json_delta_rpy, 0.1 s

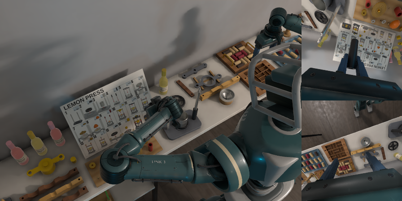R 399 -362 331, 0 0 -100, 9 100 0, 82. L 437 227 306, 67 2 -74, -3 100 1, 23. Base. Camera -160 587 1321, 50 -30 -81, -53 -85 -1

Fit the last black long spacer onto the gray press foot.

{"left": {"position": {"x": 1.5, "y": -17.4, "z": 9.7}, "rotation": {"roll": 0.0, "pitch": -0.3, "yaw": -5.9}, "grip": 0.11}}
